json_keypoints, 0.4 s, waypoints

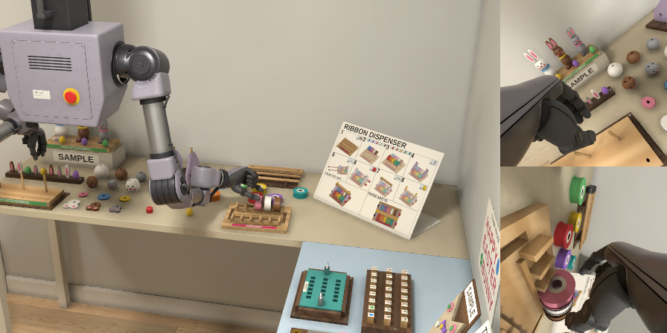R 368 -473 881, 3 -90 -43, 100 1 5, 42, tips 15 7 124, 24 85 126, 5 44 74, -11 40 66, -27 37 59. L 312 323 975, 0 0 -100, -100 0 0, 20, tips 15 -30 125, 22 -65 126, 5 -64 125, -11 -40 67, -27 -37 59. Base. Camera -1583 -865 1849, 90 19 -40, 21 -98 0
{"right": {"points": [363.6, -364.9, 932.9, 336.5, -473.3, 879.2, 398.5, -472.5, 882.3], "thumb": [15.0, 7.3, 124.3], "index": [24.0, 85.1, 125.7], "middle": [5.0, 43.7, 74.2], "ring": [-11.3, 40.0, 65.6], "little": [-27.0, 37.3, 59.4]}, "left": {"points": [312.3, 323.5, 1094.7, 292.3, 323.5, 974.7, 332.3, 323.5, 974.7], "thumb": [15.2, -29.5, 124.6], "index": [22.0, -64.6, 125.6], "middle": [5.0, -64.4, 125.2], "ring": [-11.3, -39.9, 66.5], "little": [-27.0, -37.4, 59.4]}, "base": [0.0, 0.0, 0.000]}

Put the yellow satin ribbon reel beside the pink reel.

{"right": {"points": [396.7, -420.0, 996.9, 368.9, -491.2, 899.4, 430.8, -489.4, 900.0], "thumb": [14.8, 6.8, 124.3], "index": [23.8, 85.1, 125.7], "middle": [5.0, 43.8, 73.8], "ring": [-11.4, 40.1, 65.6], "little": [-27.2, 37.2, 59.4]}, "left": {"points": [312.5, 323.4, 1094.8, 292.5, 323.3, 974.8, 332.6, 323.3, 974.8], "thumb": [15.3, -29.4, 124.6], "index": [22.1, -64.0, 125.8], "middle": [5.0, -64.0, 125.4], "ring": [-11.3, -40.7, 66.1], "little": [-26.7, -37.5, 59.3]}, "base": [0.0, -0.1, 0.000]}
